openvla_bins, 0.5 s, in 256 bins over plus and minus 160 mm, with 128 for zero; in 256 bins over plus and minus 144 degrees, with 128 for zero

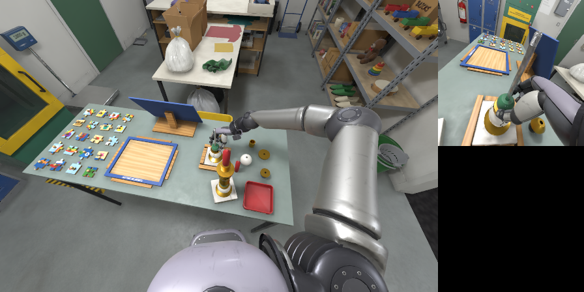R -14 1 674, -30 81 50, -80 -50 33, 20, tips 13 17 105, 12 61 106, 5 36 62, -8 34 55. Base. Head -5 57. Camera 679, 0 -55 -84

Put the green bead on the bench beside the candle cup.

128 105 93 128 128 128 15 128 130 128 128 125 127 128 128 125 128 128 126 128 128 128 128 128
